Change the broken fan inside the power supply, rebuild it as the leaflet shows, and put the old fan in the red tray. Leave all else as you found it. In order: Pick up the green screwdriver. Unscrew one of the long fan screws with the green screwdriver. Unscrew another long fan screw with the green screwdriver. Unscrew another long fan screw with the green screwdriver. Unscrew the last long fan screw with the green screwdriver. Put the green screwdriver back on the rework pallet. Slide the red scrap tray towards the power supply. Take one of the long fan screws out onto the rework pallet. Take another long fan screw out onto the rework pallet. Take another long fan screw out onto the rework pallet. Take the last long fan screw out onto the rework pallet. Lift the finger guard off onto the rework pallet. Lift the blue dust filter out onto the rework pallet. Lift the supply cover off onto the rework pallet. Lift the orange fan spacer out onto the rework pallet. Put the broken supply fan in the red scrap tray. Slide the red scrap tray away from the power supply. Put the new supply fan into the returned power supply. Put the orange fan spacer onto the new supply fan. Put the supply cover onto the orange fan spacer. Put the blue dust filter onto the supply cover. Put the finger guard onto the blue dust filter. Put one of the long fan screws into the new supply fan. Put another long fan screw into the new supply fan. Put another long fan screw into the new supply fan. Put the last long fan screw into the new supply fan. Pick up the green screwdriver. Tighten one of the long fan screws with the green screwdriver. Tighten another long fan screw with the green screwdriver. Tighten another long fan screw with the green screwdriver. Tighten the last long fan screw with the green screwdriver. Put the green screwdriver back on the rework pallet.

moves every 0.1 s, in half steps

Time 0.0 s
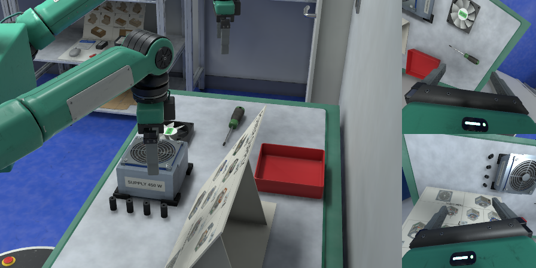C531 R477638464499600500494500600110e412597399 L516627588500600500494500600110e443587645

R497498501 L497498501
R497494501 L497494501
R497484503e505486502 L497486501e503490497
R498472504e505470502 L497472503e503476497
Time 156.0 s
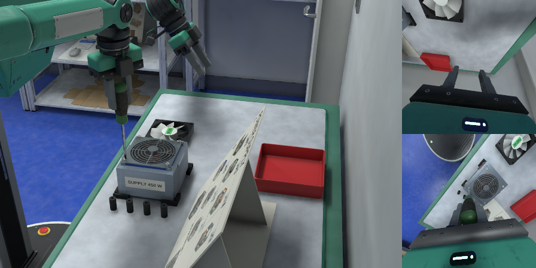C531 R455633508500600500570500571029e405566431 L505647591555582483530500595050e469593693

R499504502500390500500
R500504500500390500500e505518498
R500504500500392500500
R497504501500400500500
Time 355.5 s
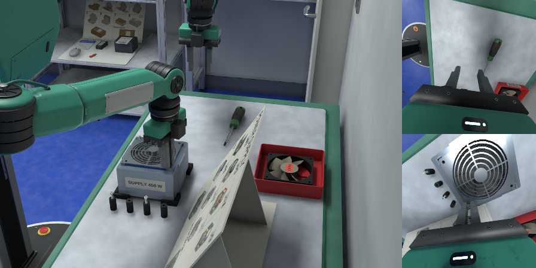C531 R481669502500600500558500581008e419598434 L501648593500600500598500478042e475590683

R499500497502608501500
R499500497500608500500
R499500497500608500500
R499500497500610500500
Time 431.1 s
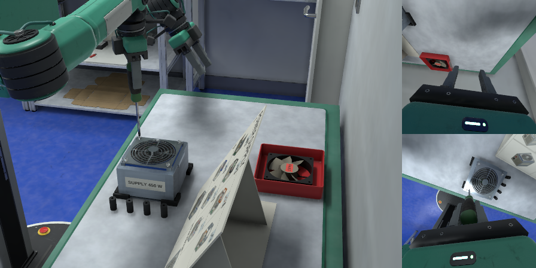C531 R461632534500600500542499409029e431580446 L505647591555582483530500595050e469593693

R496500500500394500500
R496498500500394500500e501512498
R496498498498392499500
R496496498498392499500
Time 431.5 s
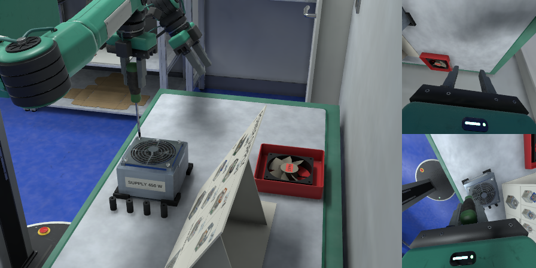C531 R461632534501600500595499468029e431584446 L505647591555582483530500595050e469593693

R496498500500394500500
R496500500499394502500
R496498498498394499500e502510501
R496498498498394499500
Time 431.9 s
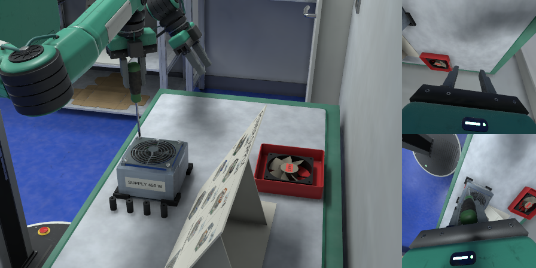C531 R461632534500600500588500547029e432587446 L505647591555582483530500595050e469593693

R496498498498392499500
R496498498499392502500
R497498497499394502500e500508500
R499500497498394499500
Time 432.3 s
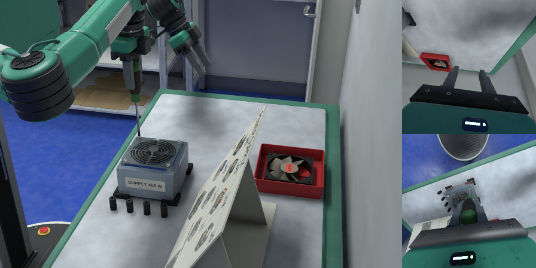C531 R460632533500600500535500594029e432589446 L505647591555582483530500595050e469593693

R498498499498392499500
R498498499498394499500
R499498497500402500500
R498498499500438500500
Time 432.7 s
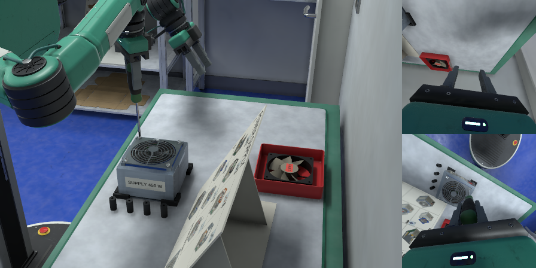C531 R461632533500600500456501590029e432592446 L505647591555582483530500595050e469594693

hold
hold
R496498498500500500500
hold
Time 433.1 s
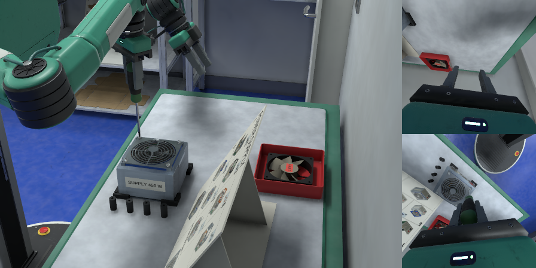C531 R461632533500600500441500581029e432593446 L505647591555582483530500595050e469594693

hold
R497504501
R497510501500506500500
R497508501500544500500e500496500
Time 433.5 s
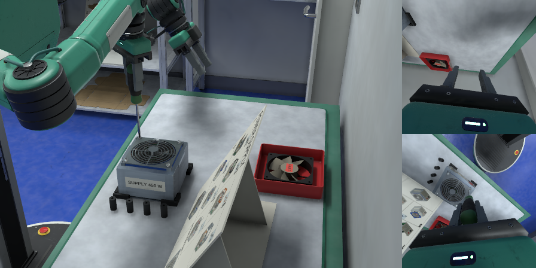C531 R460633533500600500442500582029e432593446 L505647591555582483530500595050e469594693

R498504499500586500500e500492500
R498504499500604500500
R498502499501608498500e498492499
R498502499501608498500
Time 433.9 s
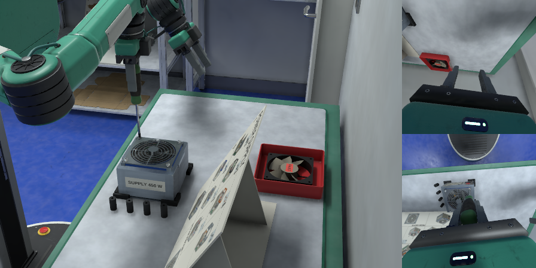C531 R460633533500600500521500598029e432591446 L505647591555582483530500595050e469593693

R500502500500608500500
R500502500500608500500e500490500
R498502499501606498500
R498502499499588497500
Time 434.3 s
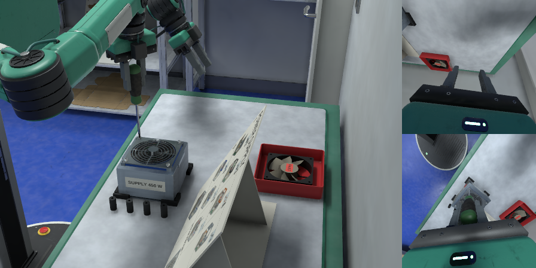C531 R460634534500600500585500553029e432589446 L505647591555582483530500595050e469593693

R498502499498574499500
R499502497500568500500e499490502
R499502497500566500500
R498502499498564499500
